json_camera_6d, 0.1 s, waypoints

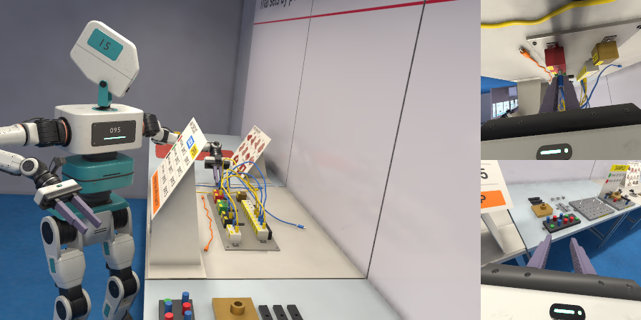R -435 191 1238, 74 63 -23, -43 18 -88, 44. L -105 114 2134, 12 69 -71, 97 6 22, 12. Base. Camera 752, 11 -96 -25
{"right": {"position": [-0.435, 0.191, 1.238], "rotation": [0.519, -0.751, -0.408, -0.429, 0.183, -0.884], "gripper": 0.044}, "left": {"position": [-0.105, 0.114, 2.134], "rotation": [-0.193, 0.720, 0.666, 0.974, 0.060, 0.217], "gripper": 0.012}, "base": [0.000, 0.000, 0.000]}

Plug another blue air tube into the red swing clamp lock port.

{"right": {"position": [-0.436, 0.191, 1.237], "rotation": [0.523, -0.749, -0.406, -0.423, 0.185, -0.887], "gripper": 0.044}, "left": {"position": [-0.106, 0.120, 2.136], "rotation": [-0.193, 0.721, 0.666, 0.974, 0.059, 0.217], "gripper": 0.000}, "base": [-0.001, 0.000, 0.000]}
